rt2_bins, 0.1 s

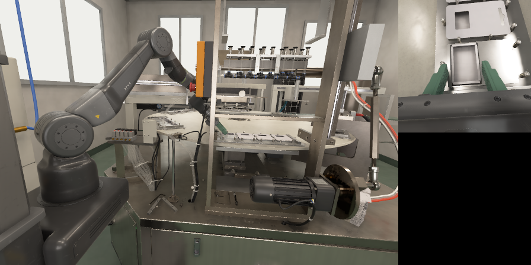R 594 -479 352, 1 -70 -71, -100 -2 0, 56. Camera -408 -424 574, 97 8 -23, 9 -100 3

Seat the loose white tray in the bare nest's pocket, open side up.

0 128 128 128 128 128 128 108
